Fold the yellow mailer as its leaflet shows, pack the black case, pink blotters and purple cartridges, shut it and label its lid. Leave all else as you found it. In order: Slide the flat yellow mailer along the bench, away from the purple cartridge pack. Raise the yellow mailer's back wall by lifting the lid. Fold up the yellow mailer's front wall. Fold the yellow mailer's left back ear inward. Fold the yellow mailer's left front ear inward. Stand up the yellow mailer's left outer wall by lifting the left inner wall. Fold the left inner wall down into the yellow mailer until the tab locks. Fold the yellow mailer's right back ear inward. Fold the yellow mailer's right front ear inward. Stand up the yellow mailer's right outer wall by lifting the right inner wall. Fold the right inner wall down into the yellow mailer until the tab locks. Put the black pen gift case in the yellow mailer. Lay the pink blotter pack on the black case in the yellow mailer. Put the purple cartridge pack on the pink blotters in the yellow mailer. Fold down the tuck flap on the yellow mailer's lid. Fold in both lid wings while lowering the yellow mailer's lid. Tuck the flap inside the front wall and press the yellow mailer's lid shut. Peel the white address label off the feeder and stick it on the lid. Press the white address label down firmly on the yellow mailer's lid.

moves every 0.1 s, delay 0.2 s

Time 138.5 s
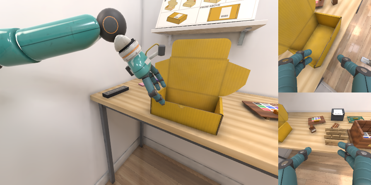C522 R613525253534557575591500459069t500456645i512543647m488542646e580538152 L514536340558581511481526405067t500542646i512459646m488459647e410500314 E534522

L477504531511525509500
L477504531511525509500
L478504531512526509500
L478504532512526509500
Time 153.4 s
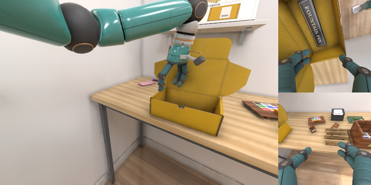C522 R613525253534557575591500459069t500456645i512543647m488542646e580538152 L524535355491598519413501450077t500548646i512454647m488453646e460490322 E534522

L457500514496532501500
L458500514496532501500
L458500514497532501500
L457500514497532501500
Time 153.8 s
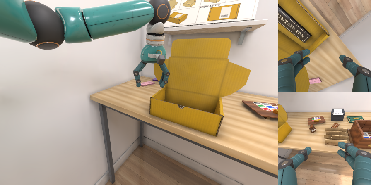C522 R613525253534557575591500459069t500456645i512543647m488542646e580538152 L506535360498599517400499494078t500548646i512454647m488453646e438489324 E534522

L457500514497532501500
L458500514497532501500
L458500514497532501500
L458500514497530501500
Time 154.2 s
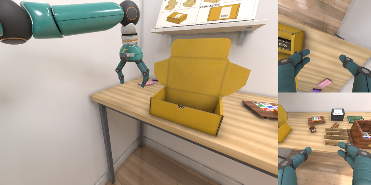C522 R613525253534557575591500459069t500456645i512543647m488542646e580538152 L488535366504599512409499541078t500548646i512454647m488453646e421486323 E534522

L458500514497529501500
L458500515498528501500
L461500514498525501500
L476500508499516500500
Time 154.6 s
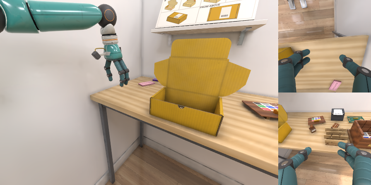C522 R613525253534557575591500459069t500456645i512543647m488542646e580538152 L470535372508600506434501575078t500548646i512454647m488453646e410482319 E534522

L491500502
L499500500
hold
L501500500
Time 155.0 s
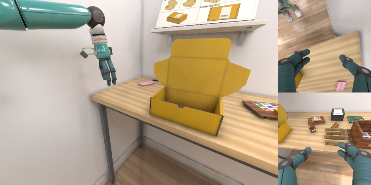C522 R613525253534557575591500459069t500456645i512543647m488542646e580538152 L463535374509600504445501584078t500548646i512454647m488453646e407481318 E534522

hold
B503500500
B512500500
B525500500
B538500500
B549500500
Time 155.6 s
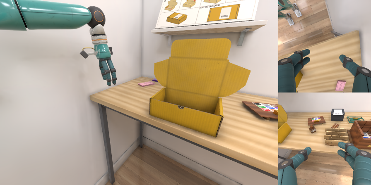C522 R613524253534557575591500459069t500456645i512543647m488542646e582538154 L464534374509600504445501584078t500548646i512454647m488453646e409481321 E534522

B557500500
B562500499
B564500499
B564500500
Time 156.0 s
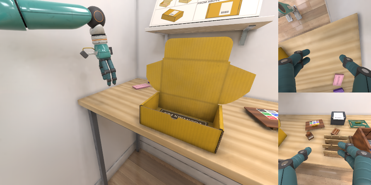C522 R613525253534557575591500459069t500456645i512543647m488542646e582538155 L464535374509600504445501584078t500548646i512454647m488453646e409481321 E534522

B560500500
B554500500
B545500500
B534500500
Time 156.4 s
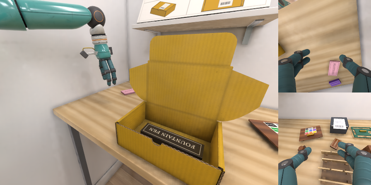C522 R613525253534557575591500459069t500456645i512543647m488542646e581538154 L464535374508600504445501584078t500548646i512454647m488453646e408481320 E534522

B521500500
L499499498500500500500 B509500500
hold
hold
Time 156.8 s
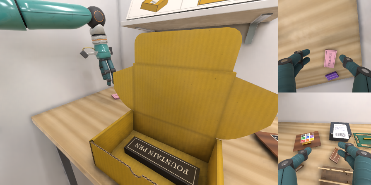C522 R613525253534557575591500459069t500456645i512543647m488542646e580538152 L464535374508600504445502584078t500548646i512454647m488453646e407481318 E534522

hold
L500500501
hold
hold
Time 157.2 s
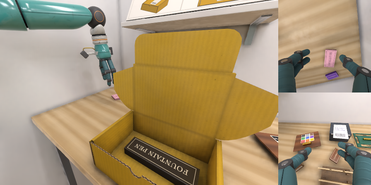C522 R613525253534557575591500459069t500456645i512543647m488542646e580538152 L464535374508600504445501584078t500548646i512454647m488453646e407481319 E534522

hold
E500508
E500529
E500554
E500567
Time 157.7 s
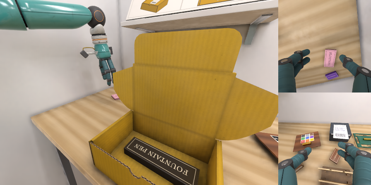C523 R613524253534557575591500459069t500456645i512543647m488542646e580538152 L464534374508600504445501584078t500548646i512454647m488453646e407480319 E534523

E499557
hold
hold
hold
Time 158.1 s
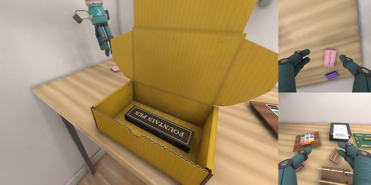C537 R612519255534557575591500459069t500456645i512543647m488542646e580532154 L464529376508600504445501584078t500548646i512454647m488453646e407475320 E534537

hold
hold
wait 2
L495519492
L491536485
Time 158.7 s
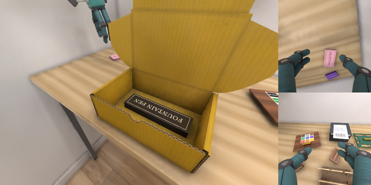C539 R612518256533557575591500459069t500456645i512543647m488542646e580531154 L463528376508600504445501583078t500548646i512454647m488453646e407474320 E534539

L492538487
L497529494
L503522503
L508516512
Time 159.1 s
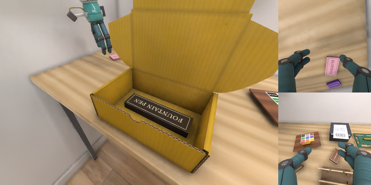C539 R612518256533557575591500459069t500456645i512543647m488542646e580531154 L461540372508600504445501583078t500548646i512454647m488453646e403479317 E534539

L516511524
L522509532
L524506535
L523503534
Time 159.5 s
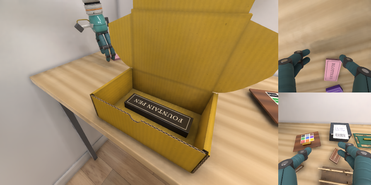C539 R612518256534557575591500459069t500456645i512543647m488542646e580531154 L465547378508600503445502583078t500548646i512454647m488453646e415484321 E534539

L522501533
L516500524
L508500511
L501500503
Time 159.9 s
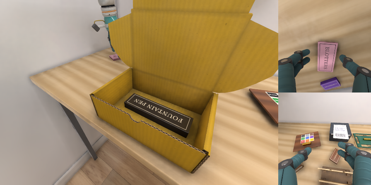C539 R612518256534557575591500459069t500456645i512543647m488542646e580531154 L475549392509600503445502583078t500548646i512454647m488453646e436483326 E534539

hold
hold
hold
hold
